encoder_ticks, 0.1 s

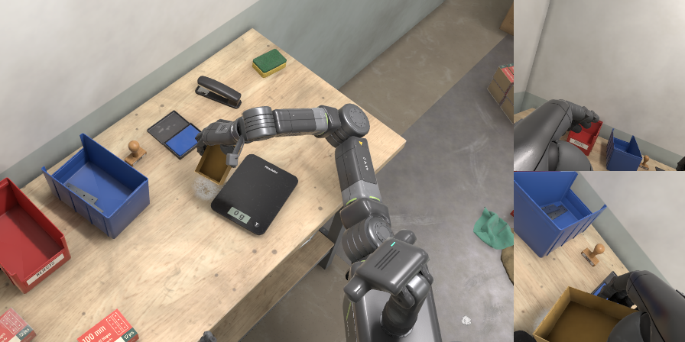R joints 127 89 -89 114 73 -97 46, 396 -483 164, -4 -4 -100, 89 -46 -2, 71, tips 15 2 125, 21 89 126, 3 88 125, -12 87 121, -27 85 109. L joints 79 33 -8 129 79 -84 85, 361 79 381, 5 -91 -40, -93 10 -35, 96, tips 15 12 123, 21 -106 124, 4 -106 125, -13 -107 122, -28 -104 102. Torso joints 226. Camera 416 430 1494, -8 -55 -83, -100 3 7
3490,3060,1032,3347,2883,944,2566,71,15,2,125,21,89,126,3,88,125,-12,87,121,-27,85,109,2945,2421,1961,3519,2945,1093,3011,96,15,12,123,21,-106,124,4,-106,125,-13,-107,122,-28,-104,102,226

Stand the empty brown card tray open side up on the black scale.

3493,3189,1054,3407,2947,1000,2572,57,15,10,126,21,86,126,3,84,124,-11,86,121,-27,85,109,2946,2421,1961,3519,2945,1092,3012,96,15,12,123,21,-106,124,4,-106,125,-13,-107,122,-28,-104,102,226
